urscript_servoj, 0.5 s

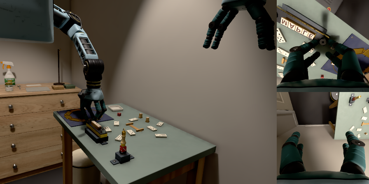R joints 102 70 -89 99 -84 102 120, 462 -359 381, 0 0 -100, 0 100 0, 112, tips 19 -66 131, 19 66 131, -19 66 131, -19 -66 131. L joints 84 39 -130 117 -119 54 -150, 325 150 59, 0 0 -100, -51 86 0, 22, tips 19 19 131, 19 -19 131, -19 -15 130, -19 15 130. Torso joints 822. Base. Camera 7 -599 343, 58 79 -20, 81 -58 6
servoj([1.7855, 1.2168, -1.5462, 1.7315, -1.4598, 1.7809, 2.0984]) # right
rq_move(0) # right
set_thumb([0.019, -0.066, 0.131]) # right
set_index([0.019, 0.066, 0.131]) # right
set_middle([-0.019, 0.066, 0.131]) # right
set_ring([-0.019, -0.066, 0.131]) # right
servoj([1.4631, 0.6731, -2.2724, 2.0382, -2.0715, 0.9506, -2.6203]) # left
rq_move(205) # left
set_thumb([0.019, 0.019, 0.131]) # left
set_index([0.019, -0.019, 0.131]) # left
set_middle([-0.019, -0.015, 0.130]) # left
set_ring([-0.019, 0.015, 0.130]) # left
set_torso([0.822])
set_base([0.000, 0.000, 0.0000])

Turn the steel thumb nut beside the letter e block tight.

servoj([1.3469, 0.8109, -2.1229, 2.1296, -2.1368, 1.0840, -1.7116]) # left
rq_move(203) # left
set_middle([-0.019, -0.019, 0.131]) # left
set_ring([-0.019, 0.019, 0.131]) # left
set_base([0.000, 0.000, 0.0002])
